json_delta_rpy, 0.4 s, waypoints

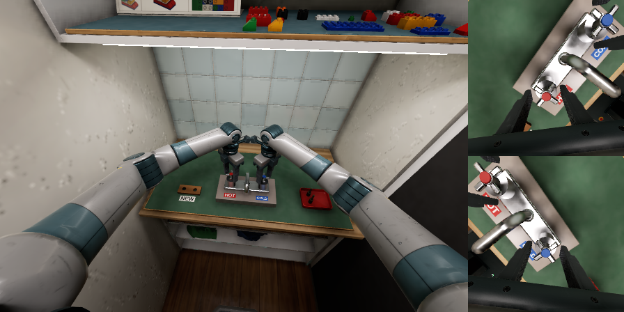R 698 -85 134, 0 0 -100, 70 -72 0, 59. L 699 76 133, 0 0 -100, -72 -70 0, 59. Base. Camera 140 8 820, 71 7 -70, 9 -100 0

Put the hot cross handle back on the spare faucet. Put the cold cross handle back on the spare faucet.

{"right": {"position": {"x": -0.5, "y": -0.2, "z": 18.1}}, "left": {"position": {"x": 0.2, "y": -0.2, "z": 18.9}, "rotation": {"roll": 0.0, "pitch": 0.2, "yaw": 0.0}}}
